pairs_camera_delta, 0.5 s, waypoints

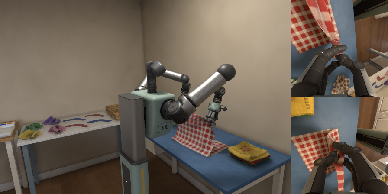R 472 184 1369, -25 97 2, -82 -20 -53, 0, tips 0 -2 144, 23 -10 141, 0 14 150, -23 -4 144. L 296 132 1658, -25 97 2, -95 -24 -22, 0, tips 0 -3 141, 23 8 141, 0 -14 149, -23 7 141. Base. Camera 1559, -5 -98 -21

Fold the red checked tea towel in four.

R: position x=+52 y=+31 z=+36 rotation rx=+0.7 ry=+0.1 rz=-0.8 thumb thumb_x=+0 thumb_y=+21 thumb_z=-14 index index_x=+0 index_y=-1 index_z=-1 middle middle_x=+0 middle_y=-24 middle_z=-10 ring ring_x=+0 ring_y=-5 ring_z=-3 | L: position x=+51 y=+31 z=+37 rotation rx=+0.7 ry=+0.1 rz=-0.8 grip=+1 thumb thumb_x=+0 thumb_y=-14 thumb_z=-9 index index_x=+0 index_y=-1 index_z=+0 middle middle_x=+0 middle_y=+22 middle_z=-9 ring ring_x=+0 ring_y=-1 ring_z=+0 | base forward=+0 left=+0 turn_left=+0.0
